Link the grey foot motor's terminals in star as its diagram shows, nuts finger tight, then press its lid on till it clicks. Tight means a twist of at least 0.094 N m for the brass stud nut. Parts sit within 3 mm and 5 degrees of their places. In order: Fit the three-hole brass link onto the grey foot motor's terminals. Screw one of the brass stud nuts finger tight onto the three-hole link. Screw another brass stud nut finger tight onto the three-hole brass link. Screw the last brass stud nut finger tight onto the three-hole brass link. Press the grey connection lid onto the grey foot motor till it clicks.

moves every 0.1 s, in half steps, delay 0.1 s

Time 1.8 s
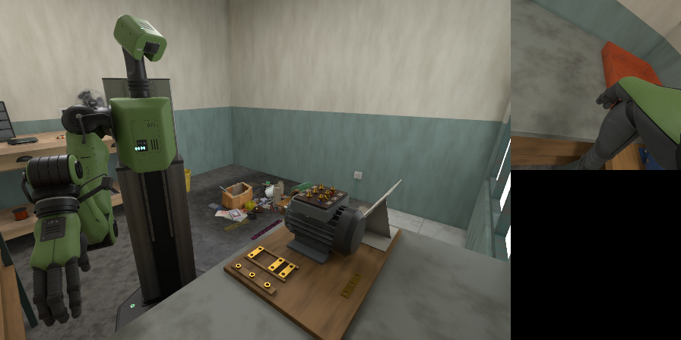C518 R413587337501600500542500409096t515488623i521606624m504606625r487607622e382597396

hold
Rm500498500
Ri498500500m500481499r500489501
Ri496500500m500456485r500458494
Ri495500500m502446462r502437467
Rm502461457r503452448
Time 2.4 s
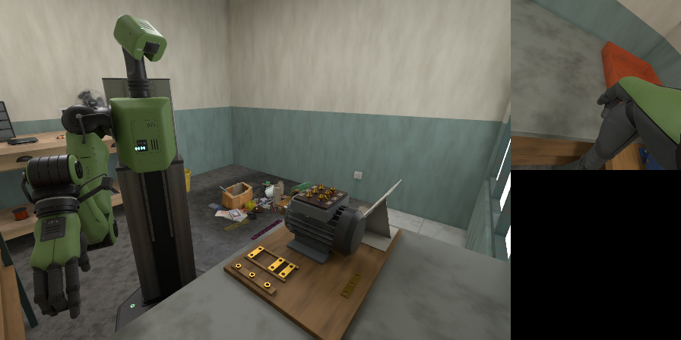C518 R413587337501600500542500409079t515488623i517606624m504559607r488560612e382597396

Ri498500500m502484471r502481459
Rr501497481
Rm500499494r500499493
Rm500500495r500500495
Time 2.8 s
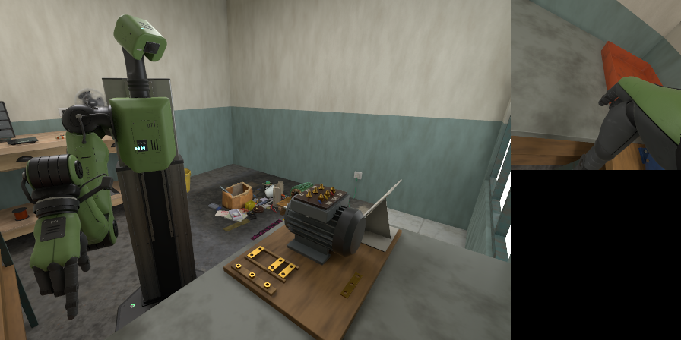C518 R413587337501600500542500409071t515488623i515605624m506543578r490539569e382597396

R500498500
R500492500e500492500
R500484500e500484500
R500476500e500476500
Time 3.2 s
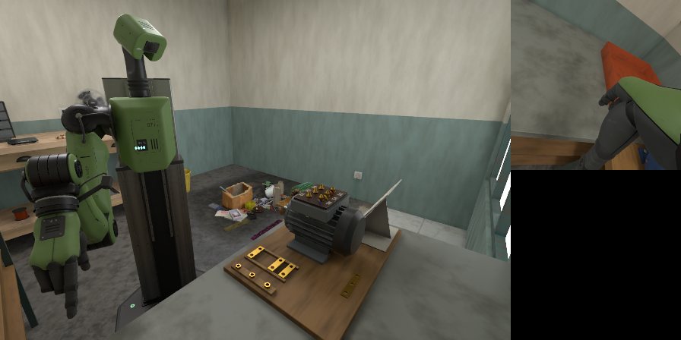C518 R413586337501600500542500409072t515488623i515606624m506543574r490540566e382595396

R500470500e500470500
R500462500e500462500
R500454500e502456499
R500448500e502452495
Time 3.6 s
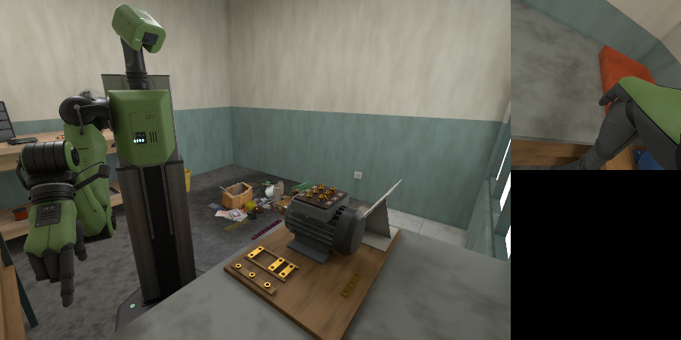C518 R413578337501600500542500409072t515488623i515606624m506543574r490540566e382588396

R500448500e502452495
R500450500e501454497
R500454500e500456500
R500458500e501456502
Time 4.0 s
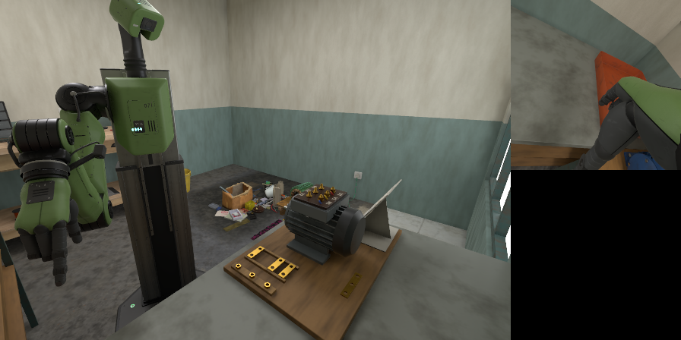C518 R413567337501600500542500409072t515488623i515606624m506543574r490540566e383578395

R500458500e501458502
R500456500e500456500
R500456500e501456502
R500456500e501456502
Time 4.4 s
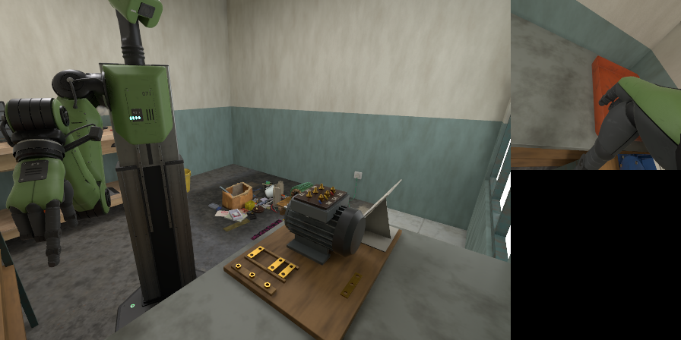C518 R413560337501600500542500409072t515488623i515606624m506543574r490540566e383571395

R501454502e500456500
R501456502e500456500
R500458500e501458502
R500456500e500456500
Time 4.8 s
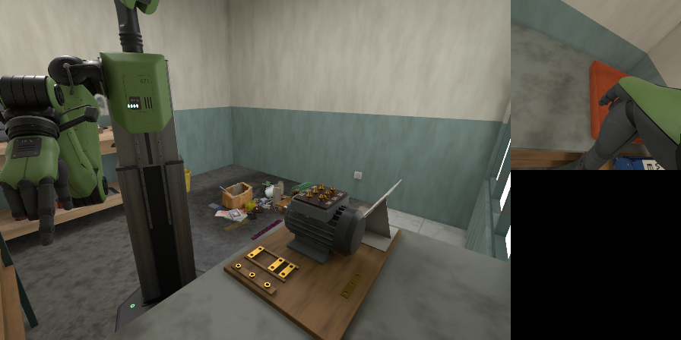C518 R413550337501600500542500409072t515488623i515606624m506543574r490540566e383560395

R500456500e500456500
R500456500e500456500
R500456500e500456500
R500456500e500456500
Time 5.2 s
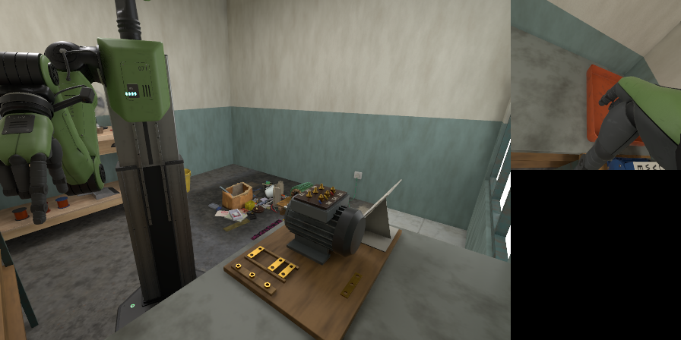C518 R413540337501600500542500409072t515488623i515606624m506543574r490540566e383551395

R500458500e500458500
R500460500e501460502
R500458500e500458500
R500458500e500458500
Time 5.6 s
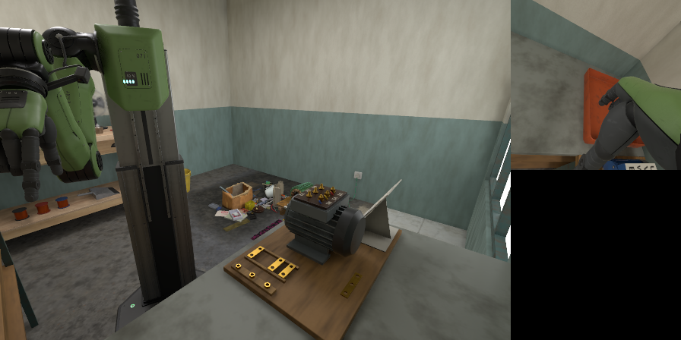C518 R413533337501600500542500409072t515488623i515606624m506543574r490540566e383545395

R500456500e500458500
R500456500e500456500
R500456500e500456500
R500458500e501458502
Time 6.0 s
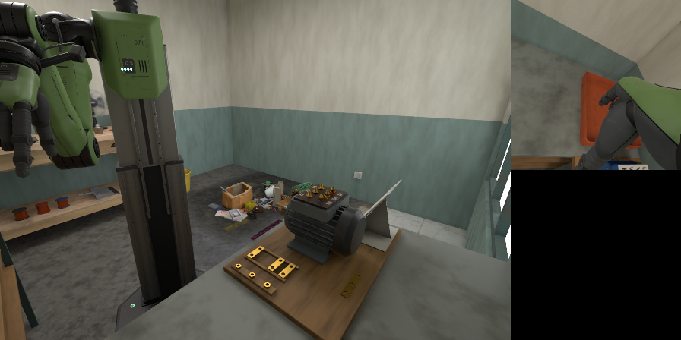C518 R413523337501600500542500409072t515488623i515606624m506543574r490540566e383534395

R500458500e500458500
R500458500e500458500
R500458500e500458500
R500458500e501458502
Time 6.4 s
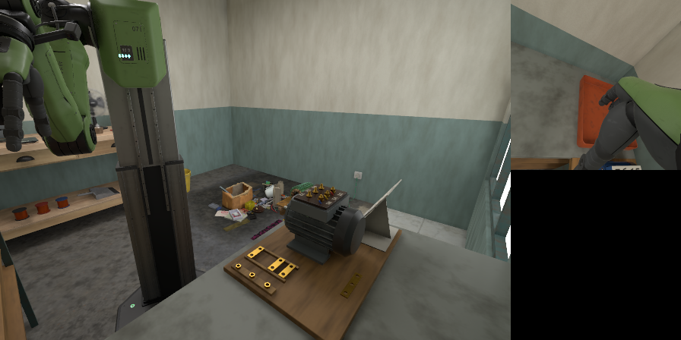C518 R413514337501600500542500409072t515488623i515606624m506543574r490540566e383525395

R500458500e500456500
R500458500e501458502
R500464500e498460505
R500470500e497464508
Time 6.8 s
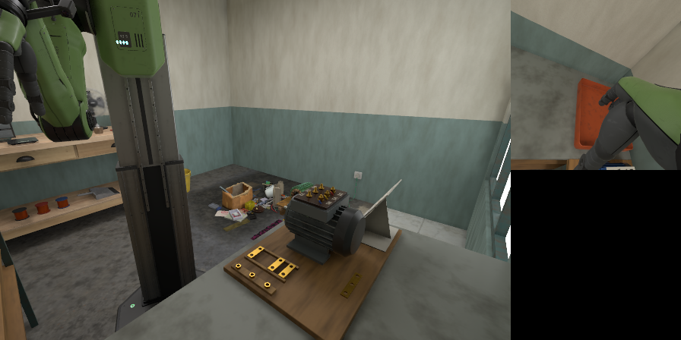C518 R413506337501600500542500409072t515488623i515606624m506543574r490540566e383516395

R501480502e497474508
R501488502
hold
hold
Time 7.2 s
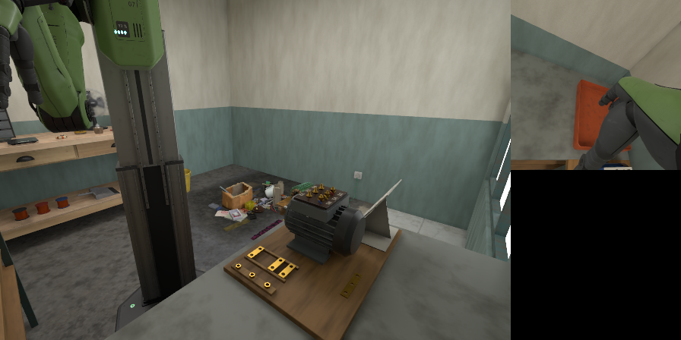C518 R413503337501600500542500409072t515488623i515606624m506543574r490540566e382513396

hold
hold
hold
B500500503
B502500510
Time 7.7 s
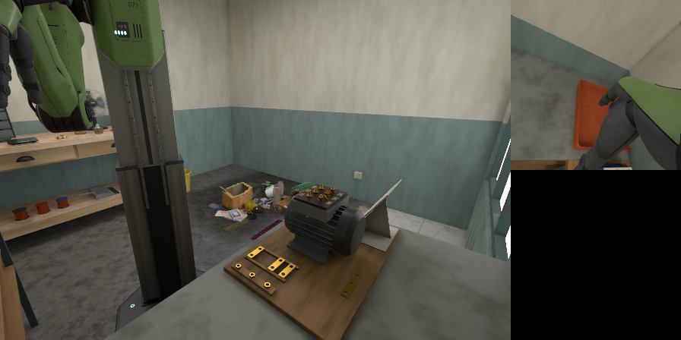C518 R413503337501600500542500409072t515488623i515606624m506543574r490540566e382513396

B503500521
R504500498 B505500532
B506500542
B508500550
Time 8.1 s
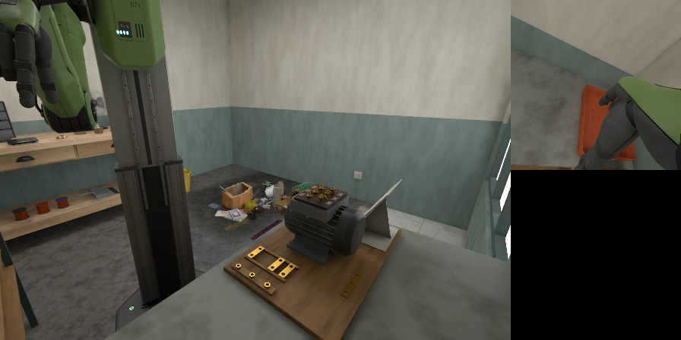C518 R425503337501600501549500413072t515488623i515606624m506543574r490540566e390513394

B508500558
B509501565
B510501572
R502500501 B512501577
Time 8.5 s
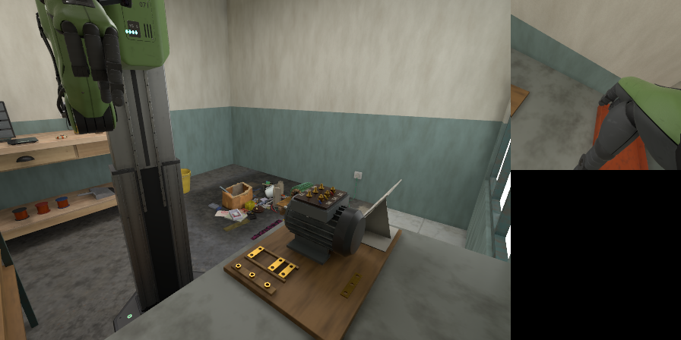C518 R451503342501600501564500423072t515488623i515606624m506543574r490540566e406513391

B512501580
B513501584
B513501586
B513501586
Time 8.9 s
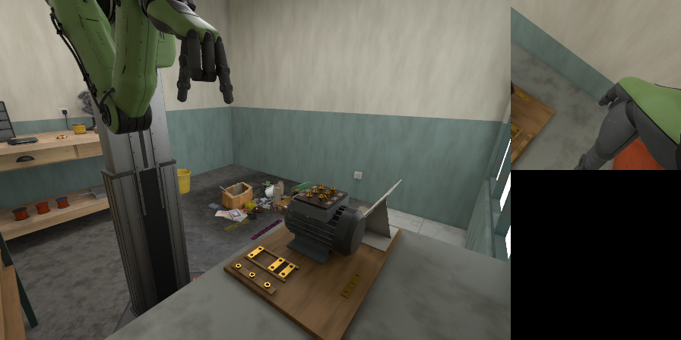C518 R483503355501600501580500440072t515488623i515606624m506543574r490540566e427513392

B512501585
B512501583
R500498502 B512501580
B512501576
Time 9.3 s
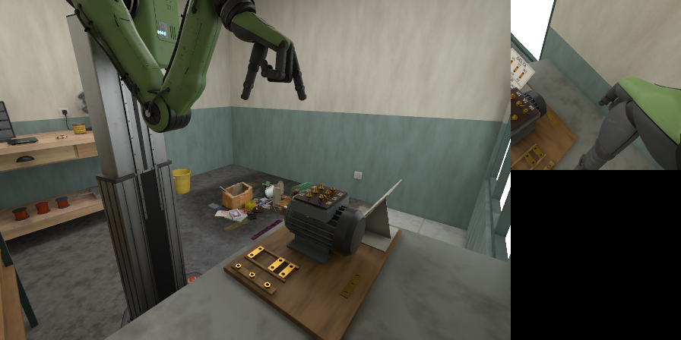C518 R508503372500600501591500458072t515488623i515606624m506543574r490540566e443513396

B511501570
B509501563
B508501555
B507501547
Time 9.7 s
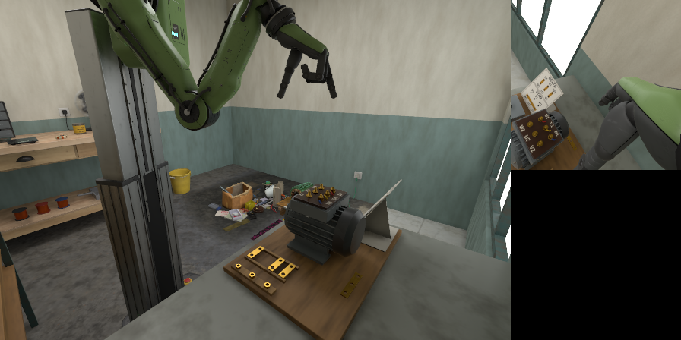C518 R529503395500600501598500479072t515488623i515606624m506543574r490540566e463513406

B506500538
R498500499 B504500528
B502500518
B501500509
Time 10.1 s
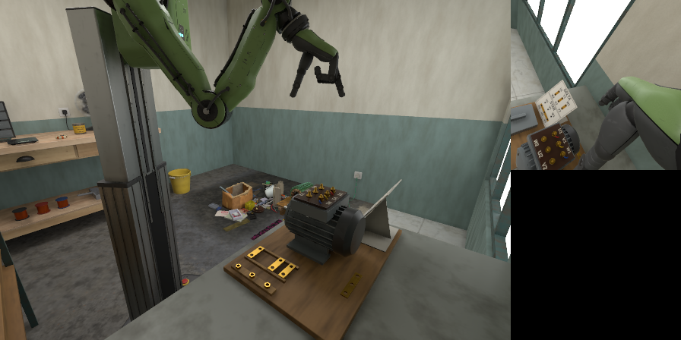C518 R536503405500600501599500487072t515488623i515606624m506543574r490540566e469513410

R497498498 B500500507
B498500512
R500500500 B497500524
R502500504 B495500535
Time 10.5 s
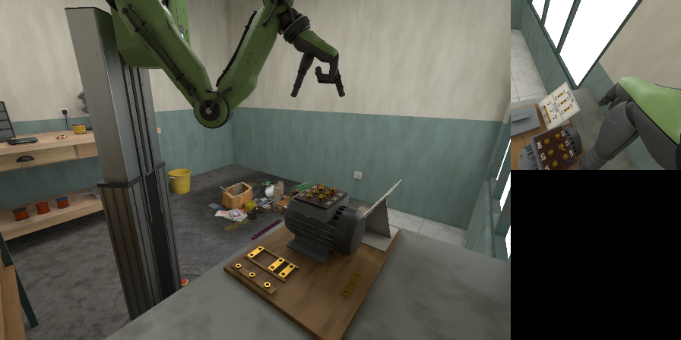C518 R537503409500600501600500491072t515488623i515606624m506543574r490540566e470513412

B494500545
B493500554
B492500562
B491500569
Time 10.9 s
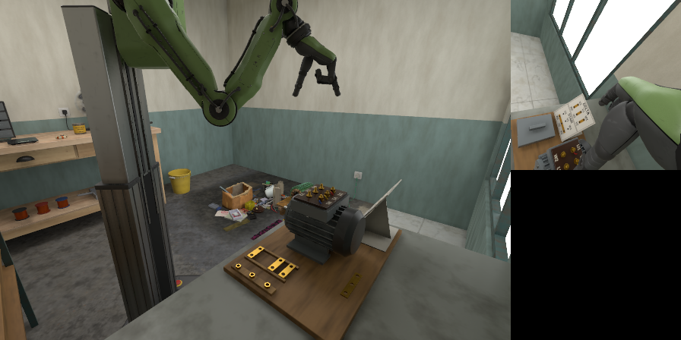C518 R540503429500600501600500505072t515488623i515606624m506543574r490540566e474513422

R500500503 B490500574
B489500580
B488499584
B488499586
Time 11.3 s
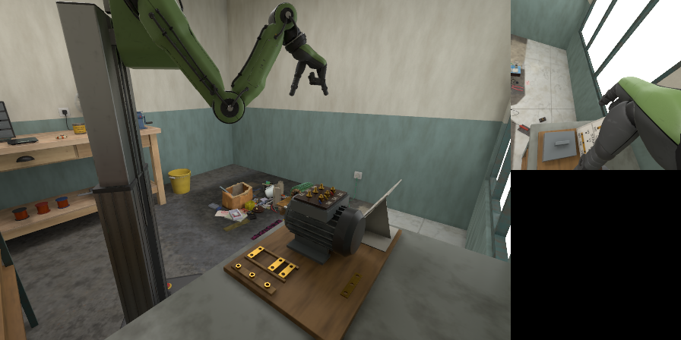C518 R539503458500600501596500527072t515488623i515606624m506543574r490540566e476513437

B489499587
R500500500500500500500 B489499586
B489499584
B489499580
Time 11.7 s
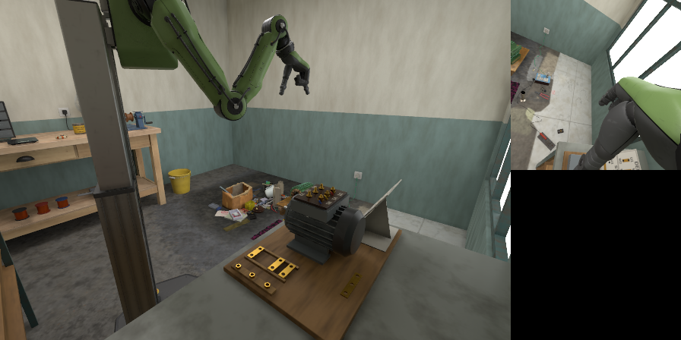C518 R532503490499600501587500550072t515488623i515606624m506543574r490540566e475513453

B489499576
B490500570
B491500562
R500500498 B493500554
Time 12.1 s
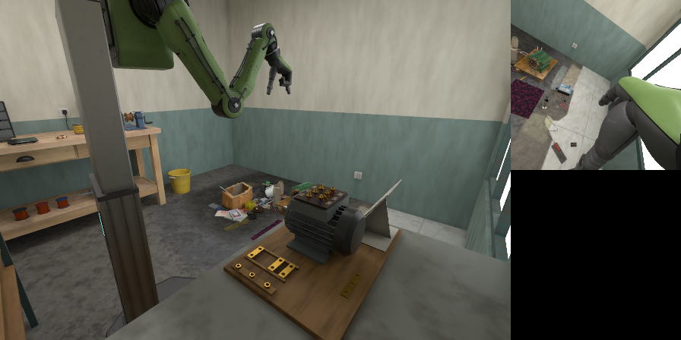C518 R519503513499600501575500566072t515488623i515606624m506543574r490540566e471513467

B494500545
B496500535
B497500524
R500498498 B498500513
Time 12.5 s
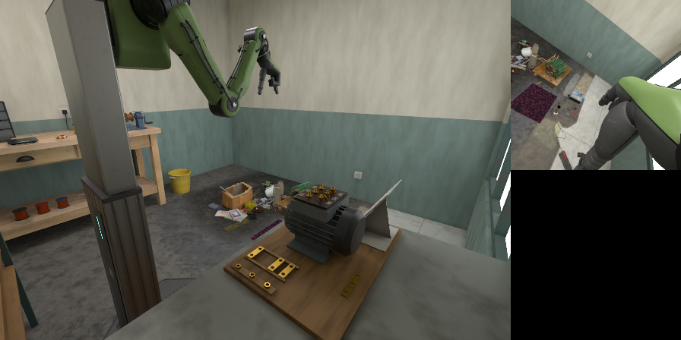C518 R511503525499600501568500574072t515488623i515606624m506543574r490540566e468513473

R502500498
hold
R502500500500500500500
R500500500
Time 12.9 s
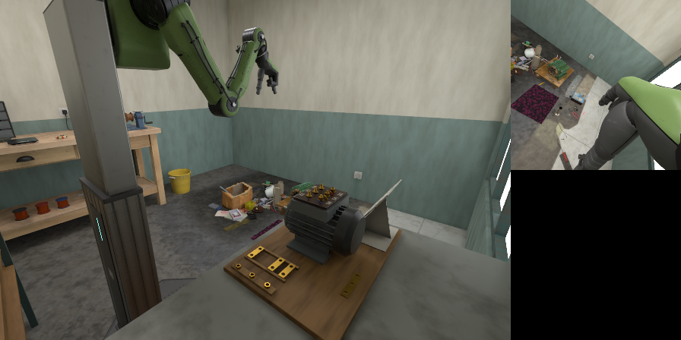C518 R510503525499600501567500574072t515488623i515606624m506543574r490540566e468513474

hold
hold
E496501
E481502
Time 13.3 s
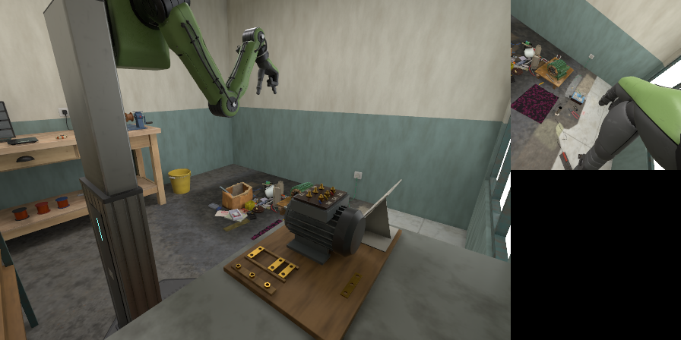C518 R510503525499600501567500574072t515488623i515606624m506543574r490540566e468513473

E457505
E427509
E398513
E372516
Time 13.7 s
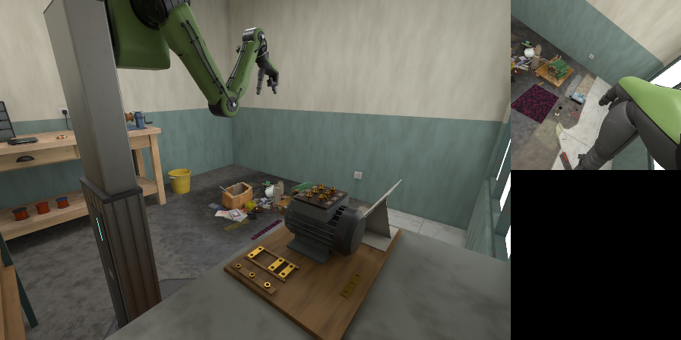C518 R510503525499600501567500574072t515488623i515606624m506543574r490540566e468513473

E350519
E334521
E324522
E321523
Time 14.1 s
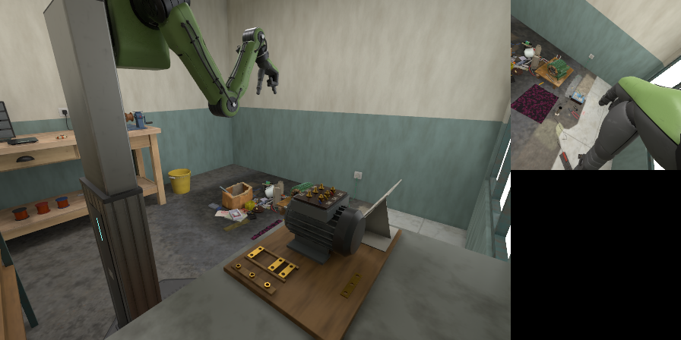C518 R510503525499600501567500574072t515488623i515606624m506543574r490540566e468513473

E325522
E335521
E352519
E374516
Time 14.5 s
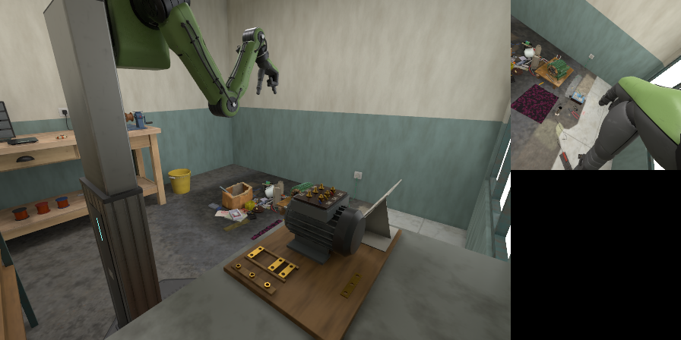C518 R510503525499600501567500574072t515488623i515606624m506543574r490540566e468513473

E401512
E432508
hold
hold
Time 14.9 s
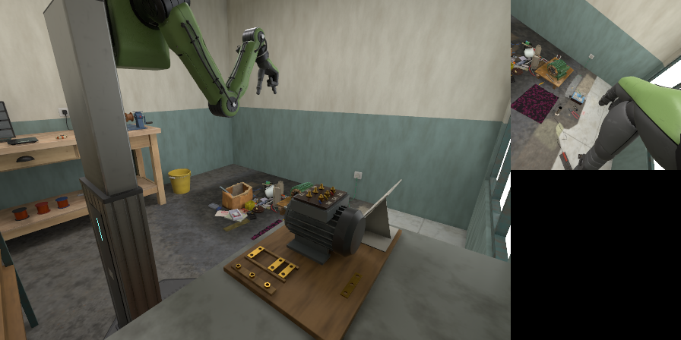C518 R510503525499600501567500574072t515488623i515606624m506543574r490540566e468513473

hold
hold
hold
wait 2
R509518487499508503500t500506502i500494502
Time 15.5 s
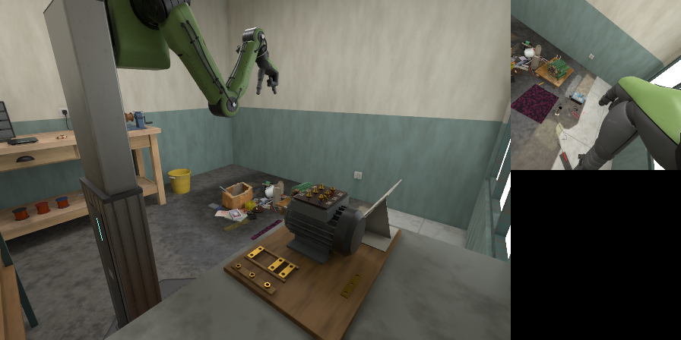C518 R510503525499600501567500574072t515488623i515606624m506543574r490540566e468513473

R520540473498520505500t500512502i500489502
R534568449496532506500t500511501i500488501
R542586430496542506500t500510499i500489497
R547594416495546504500t500508495i500490491
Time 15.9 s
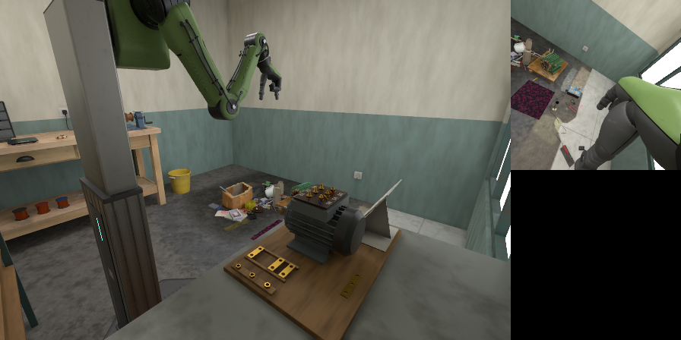C518 R515513518496600499578504562053t515500625i515592626m506543574r490540566e469518461

R546594410495546503500t500510489i501488483
R543588407496542500500t501511484i501490486
R539586404496542497500t501510487i501491492
R537580399497540495500t501512492i501490498
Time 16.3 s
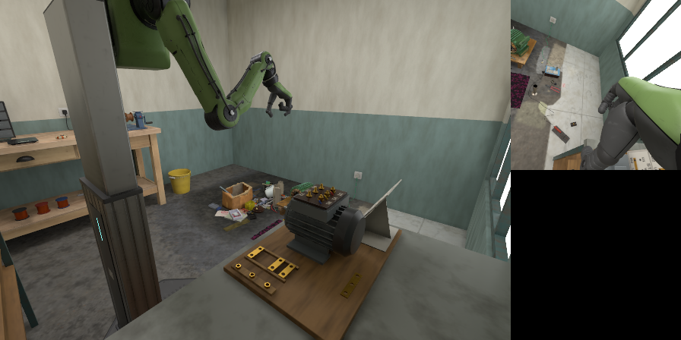C518 R524532500494600498594507535031t517514611i516577609m506543574r490540566e469521438

R536578393497538495500t500510497i500495499
R534572389497536493500t500504499i500495500
R533568387498534492500
R531564386499532489500
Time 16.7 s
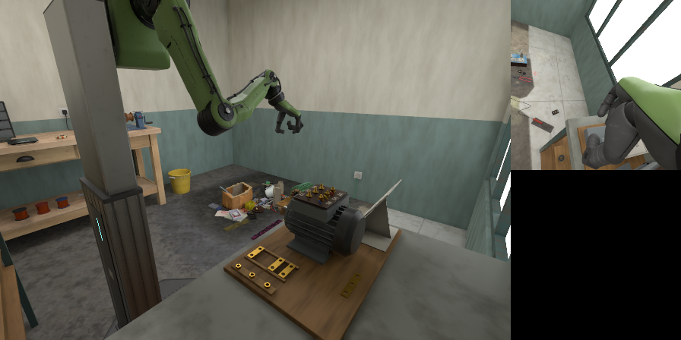C518 R530546481496600497599504511017t517524606i517569608m506543574r490540566e469519420

R530562384499530489500t500502500i500499500
R528556381501528488500
R527552379504526489500t500503500
R526548375504522489500t500501500i500497499
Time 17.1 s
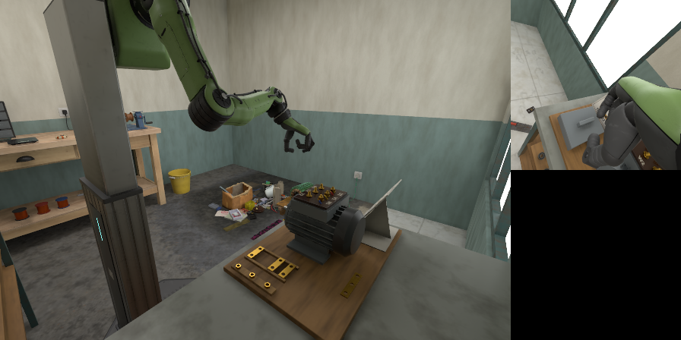C518 R537559458503600498599497490015t517525606i517567608m506543574r490540566e469511399

R525544374505520491500t500501500i500499500
R524540372507518490500
R524534372507518492500i500501500
R521528369508516494500
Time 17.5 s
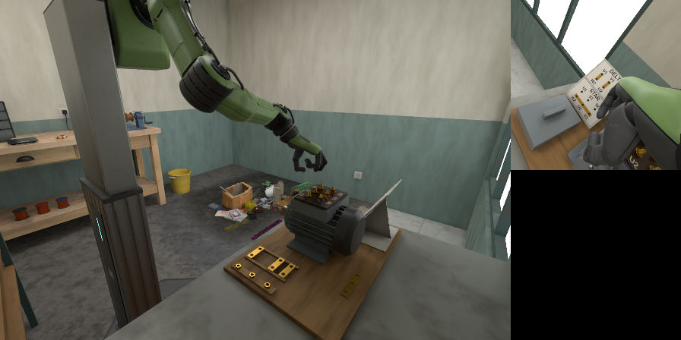C518 R542568432510600501597491476013t517527606i517566608m506543574r490540566e471497382

R520522369511516495500
R520514367512514497500
R519508361511514499500
R517510347511516506500i498507504
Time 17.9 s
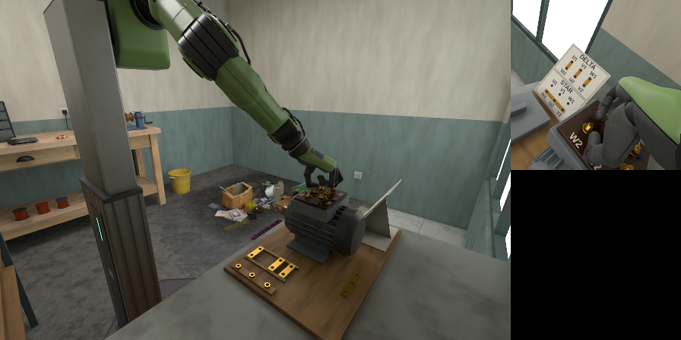C518 R547572405513599509593490465014t523525607i518564606m506543574r490540566e477477372

R520500330510516507500t490503500i499501501
R529490334512514508500t491503500
R528480357513514509500t492502500
R525466407512510507500t497501500
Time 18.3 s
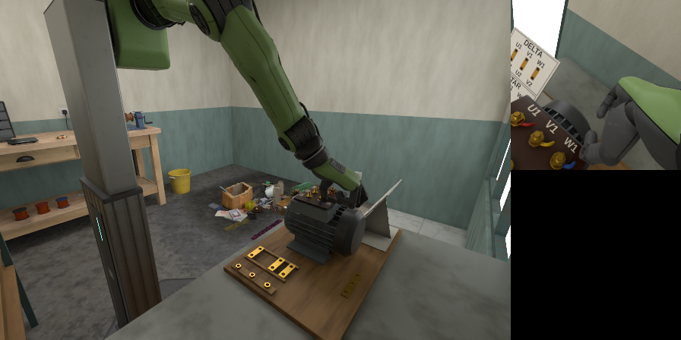C518 R551570373510598516589499454014t520527607i517567608m506543574r490540566e483463370

R515464447507508506500
R506476480502504504500
hold
R498502496500500500500
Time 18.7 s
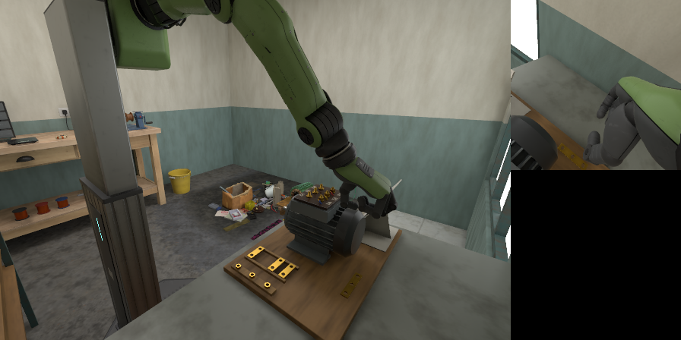C518 R554565364507598520586505450013t517527607i517567608m506543574r490540566e487459371

R500504496
hold
R496500500
R484516490505502497500
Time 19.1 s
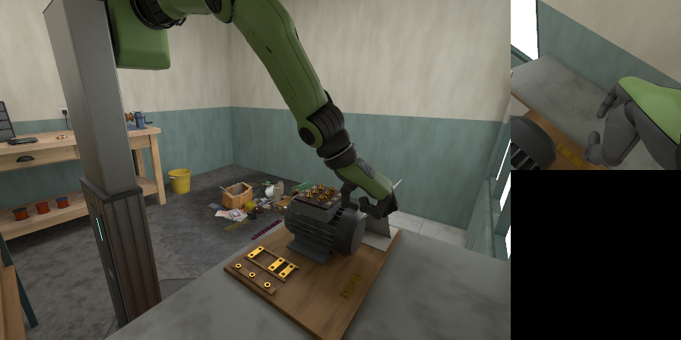C518 R555565363507598521586505450013t517527607i517567608m506543574r490540566e486459371

R475534479508504494500
R478534482
hold
R500502500502500499500
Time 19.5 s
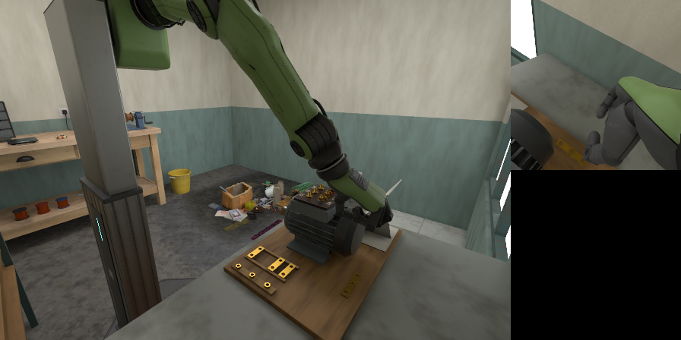C518 R551570360510597524586504449013t517527607i517567608m506543574r490540566e479467369

R502498504
R499498503500500500500
hold
R499500498
